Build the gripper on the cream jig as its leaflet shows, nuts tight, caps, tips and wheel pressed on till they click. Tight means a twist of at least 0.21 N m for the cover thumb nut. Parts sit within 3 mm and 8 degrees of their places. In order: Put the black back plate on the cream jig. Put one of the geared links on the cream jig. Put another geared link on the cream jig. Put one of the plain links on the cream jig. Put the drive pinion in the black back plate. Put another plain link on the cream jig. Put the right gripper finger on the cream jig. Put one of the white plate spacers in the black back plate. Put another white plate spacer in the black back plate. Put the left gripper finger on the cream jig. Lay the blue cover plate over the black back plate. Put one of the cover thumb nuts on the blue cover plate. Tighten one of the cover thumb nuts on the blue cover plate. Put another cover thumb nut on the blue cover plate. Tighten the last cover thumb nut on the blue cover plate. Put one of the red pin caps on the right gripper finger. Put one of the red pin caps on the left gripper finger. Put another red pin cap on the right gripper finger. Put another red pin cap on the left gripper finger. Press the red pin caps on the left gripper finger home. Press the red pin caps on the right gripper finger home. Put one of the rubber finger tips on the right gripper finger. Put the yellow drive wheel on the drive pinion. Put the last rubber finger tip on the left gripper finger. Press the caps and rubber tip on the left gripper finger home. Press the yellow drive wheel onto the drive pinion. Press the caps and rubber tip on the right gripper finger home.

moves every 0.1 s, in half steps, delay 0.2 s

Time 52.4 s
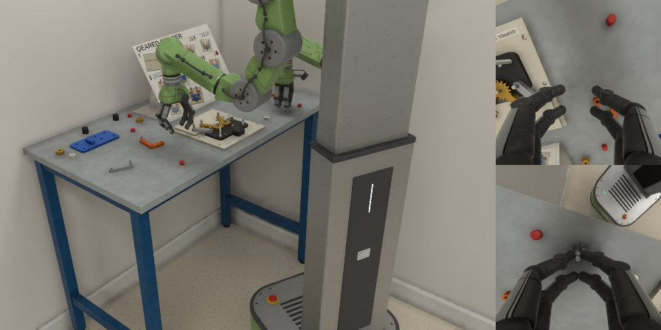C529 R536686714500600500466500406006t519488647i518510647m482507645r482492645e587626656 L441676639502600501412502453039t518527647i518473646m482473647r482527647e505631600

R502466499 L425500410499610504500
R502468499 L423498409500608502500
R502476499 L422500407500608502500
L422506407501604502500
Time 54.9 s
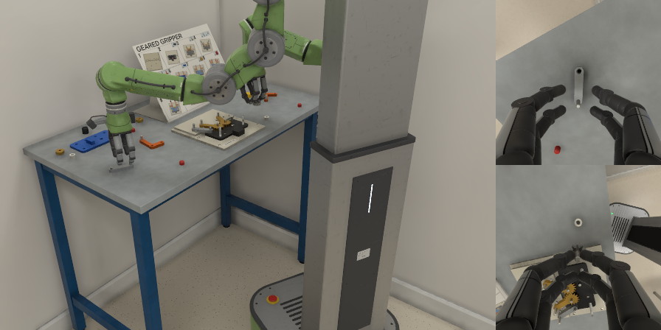C529 R504669681501600500570499429006t519488647i518510647m482507645r482492645e573617650 L406682600500600500457500590038t518527647i518473646m482473647r482527647e483623595

R448538442499442504500
R475542469499462504500
R494528490499482504500
hold
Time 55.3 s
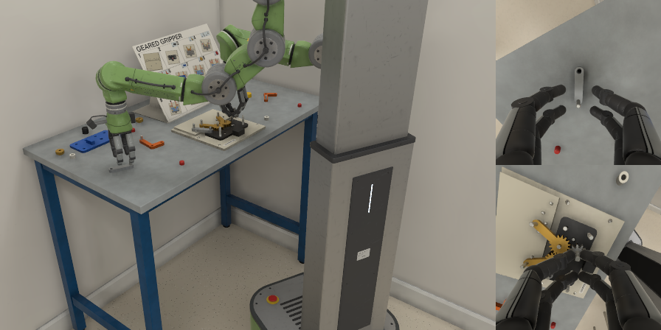C529 R488674664501600500597499477006t519488647i518510647m482507645r482492645e563615646 L406682600500600500457500590038t518527647i518473646m482473647r482527647e483623595

R503500503500500502500
R504500501
hold
R504502499500502502500
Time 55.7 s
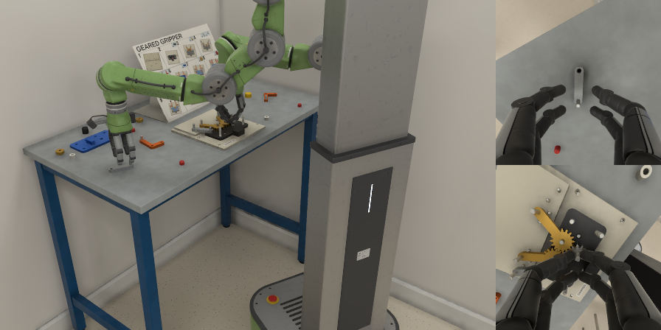C529 R487678663500600500599500485006t519488647i518510647m482507645r482492645e562615646 L406682600500600500457500590038t518527647i518473646m482473647r482527647e483623595

R504506501500504502500
R506510501
R504508501500502500500
R504508499
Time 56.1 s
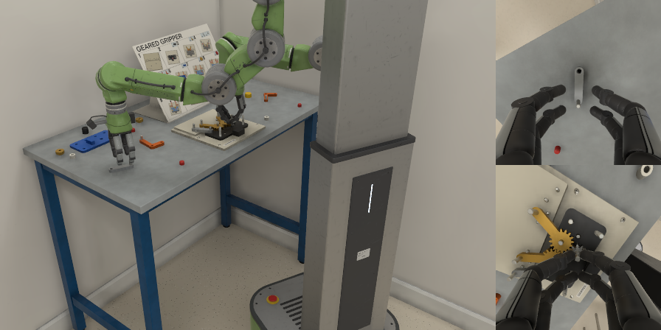C529 R487679663500600500599500484006t519488647i518510647m482507645r482492645e563616646 L406682600500600500457500590038t518527647i518473646m482473647r482527647e483623595

R502508499
R502512499
R502512499
R502508499
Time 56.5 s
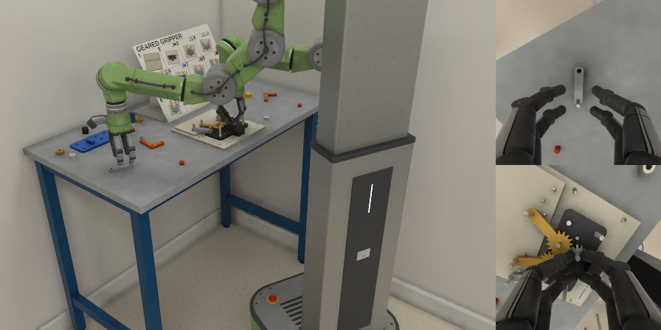C529 R487681663500600500599500483006t519488647i518510647m482507645r482492645e563617646 L406682600500600500457500590038t518527647i518473646m482473647r482527647e483623595

hold
hold
Rt500503499i500496499 L504514499t500496500i500502500m500503500r500497500
R502498499t500501500i500499500 L504528501t500494500i500505500m500506500r500495500
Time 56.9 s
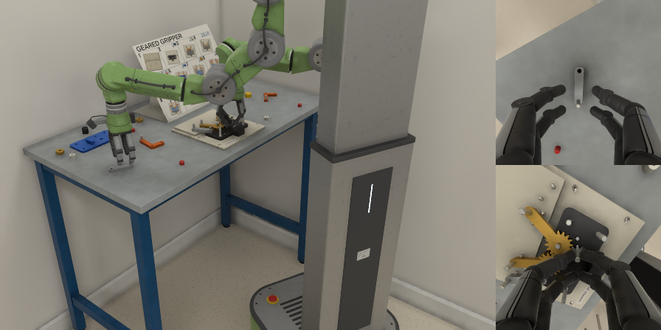C529 R487682663500600500599500483006t519488646i518510647m482507645r482492645e563617646 L406682600500600500457500590038t518527647i518473646m482473647r482527647e483623595

Rt500499500i500501500m500501500r500499500 L504536501t500494500r500495500
Rt500499500i500501500m500502500r500498500 L502532500t500494500i500505500m500506500r500495500
R504496501t500498500i500502500m500503500r500497500 L502524499t500494500i500505500m500506500r500495500
R504492501t500497500i500503500m500503500r500497500 L502512499t500494500i500505500m500506500r500495500
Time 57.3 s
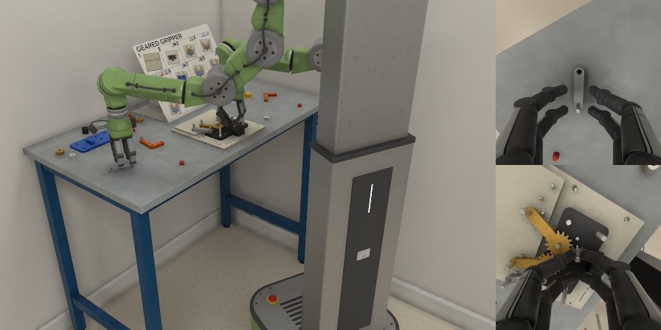C529 R487682663500600500599500483007t519488647i518511647m482507645r482492645e563617646 L406687601501600500457500590029t518522647i518477646m482477647r482523647e483624595

R502482500t500495500i500507500m500506501r500494501 Lt500494500i500505500m500506500r500495500
R504474499t500490500i500512500m500513502r500488501 Lt500494500i500505500m500506500r500495500
R517470504t500490500i500512500m500514502r500486501 Lt500494500i500505500m500506500r500495500
R538472511m500511501 Lt500499500i500500499m500506500r500495500
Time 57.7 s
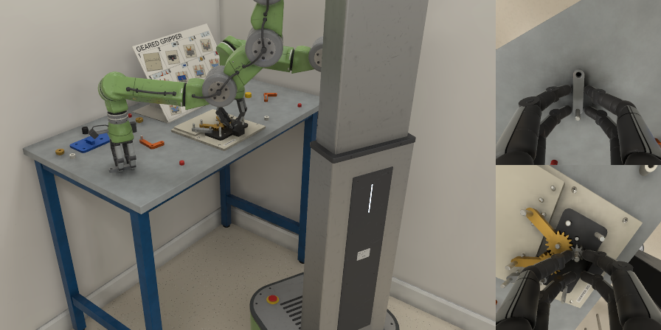C529 R488681663500600500599500483015t519484647i518515647m482511645r482488645e563617646 L406690601500600500457500591016t518515647i518482646m482483647r482517647e483624595

R570476525i500504499 Lt500493497i500508497m500508497r500492497
R601482535m500503500 Lt500483491i500524489m500523488r500478489
R624488542m500502500r500499500 Lt500474485i500536480m500535478r500466479
R633492546 Lt500473484i500538477m500538476r500463477
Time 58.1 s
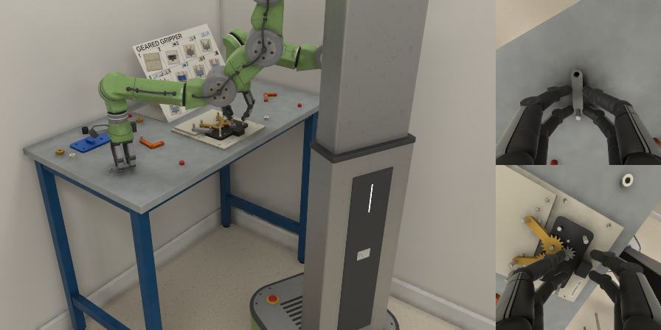C529 R495675666499600500599501483036t519474647i518526647m482525647r482475647e570618646 L406690601500600500458500591013t518512647i518483646m482486647r482514647e483624595

R634494549 Li500538477
R634494549 Lr500465478
R635492547
R635492545
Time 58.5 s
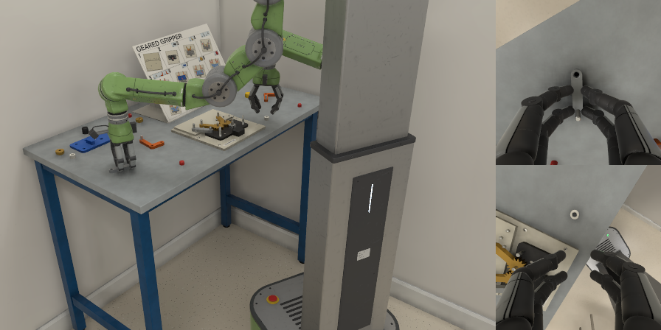C529 R521673675498600500599501483036t519474647i518526646m482526647r482474647e591621642 L406690601500600500457500591009t518510646i518485646m482487646r482513646e483624595

R629494545 L504500499
R620494541 L504496499
R595496533e524482467 L504490499e502502500
R569498523 L502482499
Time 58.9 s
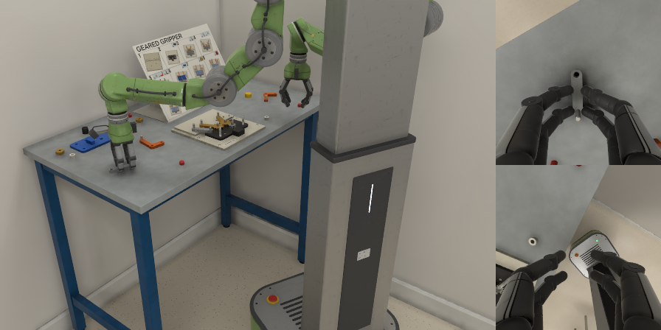C529 R548671684498600499599501483036t519474647i518526646m482526647r482474647e606619634 L406690601500600500457500590009t518510646i518485646m482487646r482513646e483624595

R538498513 L500472500
L500466500
R504500499 L502466500498500500500
L504474499
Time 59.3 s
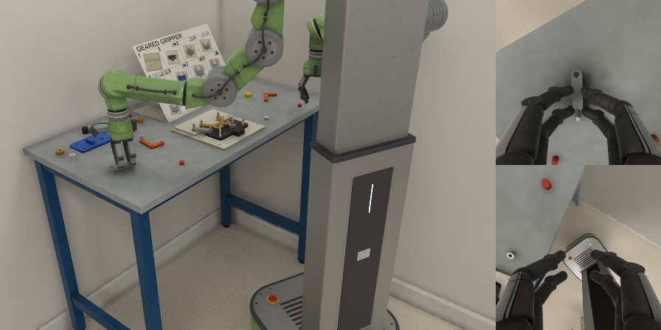C529 R562671689499600499599501483036t519474647i518526646m482526647r482474647e610617629 L406687600500600501457500590009t518510646i518485646m482487646r482513646e483624595

L502484499
hold
hold
hold
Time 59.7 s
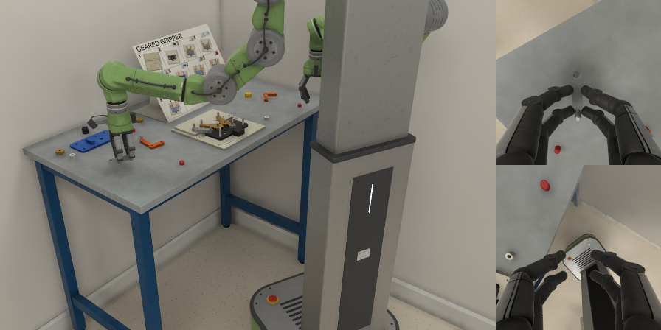C529 R563671689500600500599500483036t519474647i518526646m482526647r482474647e610617629 L406682600500600500457500590009t518510646i518485646m482487646r482513646e483623595

hold
R502500500
hold
R504502501
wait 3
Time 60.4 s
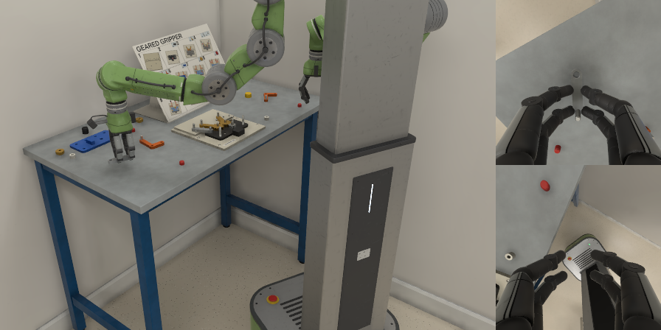C529 R563671689500600500599500483036t519474647i518526646m482526647r482474647e609617629 L406682600501600500457501590009t518510646i518485646m482487646r482513646e483623595

L510480509500496500500
L522464522500488500500
L544464550500476500500
L568474576500466500500
L582486594500458500500
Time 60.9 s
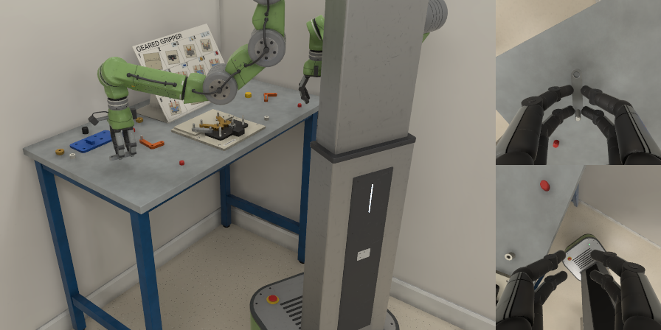C529 R562671689500600500599500483036t519474647i518526646m482526647r482474647e609617629 L408678602500600500454500589009t518510646i518485646m482487646r482513646e484623595

L589494602500452500500
L590498606502448500500
L590500606502446500500
R500498498 L590502604502446499500
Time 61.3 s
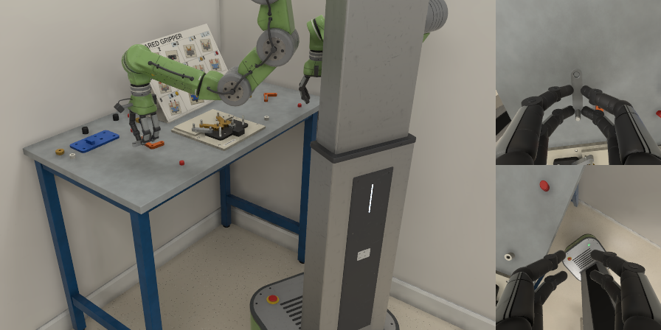C529 R563671690500600500599500483036t519474647i518526646m482526647r482474647e609617629 L423675620500600499431500573009t518510646i518485646m482487646r482513646e496626598

L590500604500444498500
L592500606500444498500
L590498606502444499500
L592500606502444499500
